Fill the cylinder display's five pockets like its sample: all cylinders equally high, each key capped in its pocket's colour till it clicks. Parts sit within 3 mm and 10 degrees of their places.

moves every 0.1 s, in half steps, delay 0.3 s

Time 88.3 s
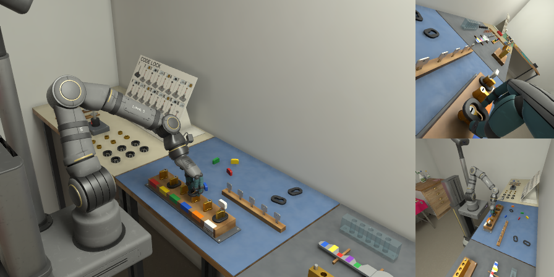C527 R494683514502600499564498424016t513520604i513560605m505537554e409600508

R504502501
R504506501
R502512500
R502512500
R502512500
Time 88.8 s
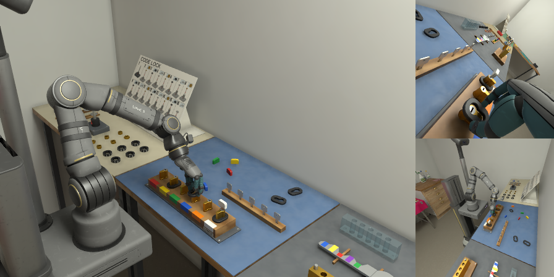C527 R494683515502600499564498424016t513520604i513560605m505537554e409600509

R502512500
R502512500
R502512500
R502512500
R502512500
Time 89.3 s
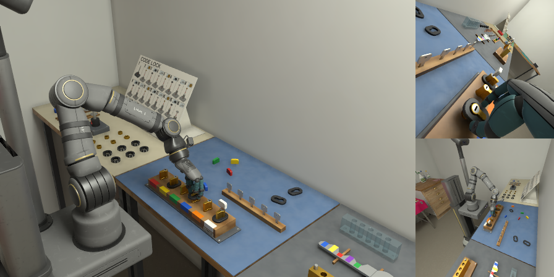C527 R494686515502600499564498424016t513520604i513560605m505537554e410601510

R500514500
R501512498
R501510498
R502506500
hold
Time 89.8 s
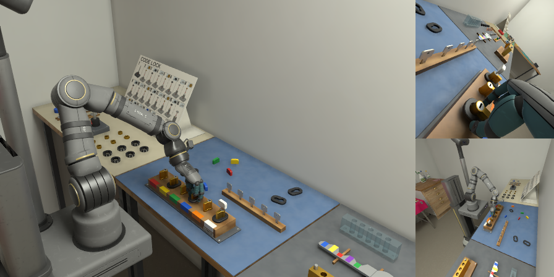C527 R494689515502600499564498424016t513520604i513560605m505537554e411601511

hold
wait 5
Rt501510498i501489498
Rt500499500i500499500
Ri500501500
R502502501t500498500i500501500
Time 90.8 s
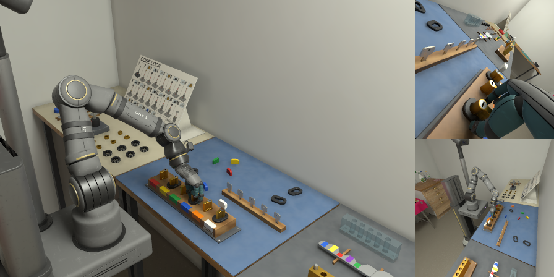C527 R494690514502600499564498424016t513520604i513561605m505537554e411602512

Rt500498500i500502500
Rt500497500
Rt501496500i500501500
hold
R502488500t501496500i500501499
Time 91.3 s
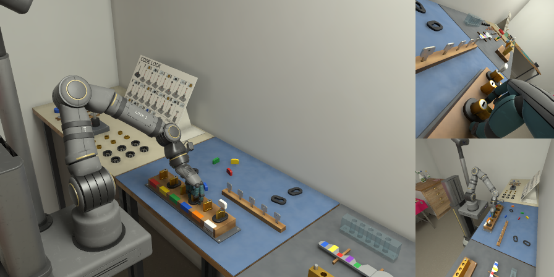C527 R494690515502600499564498424019t512519604i512564606m505537554e411602512

R502464500
R502442500i501500500m500500503
R502434500t500500501i500499501m500500505
R502432500m500500505e483488467
R501434498m500500505e484490469
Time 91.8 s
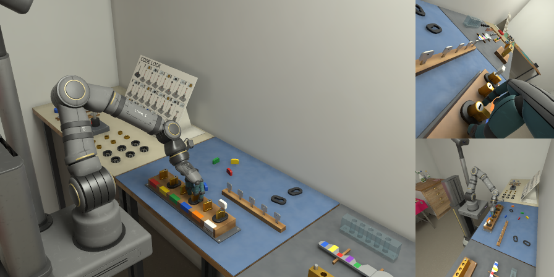C527 R494685515502600500564498424024t513514604i513565605m505537554e409601509

R502432500m500500504
R502434500
R502432500
R502434500m500500501
R502432500
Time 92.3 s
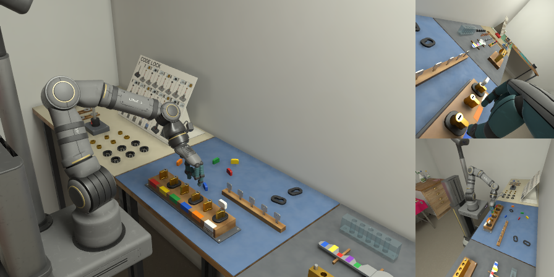C527 R494671515502600500565498424023t513515605i513564606m505537561e406599504

R502434500e493498487
R500446500e495496489
R502470500
R502490500500500500500
hold
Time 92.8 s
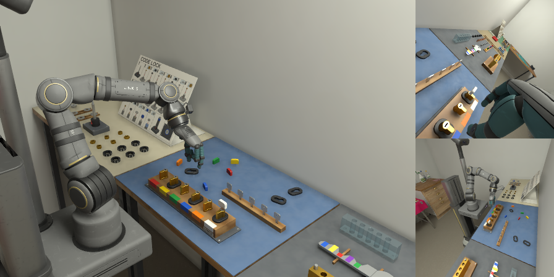C527 R494654515502600500564498424023t513515605i513564606m505537562e403599500

R502500500
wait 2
R504500501499498502500
R506502507499494502500e504502509
R511502512497490505500e506504517
R515504519496484509500e510508524
R518506524493478512500e518508529
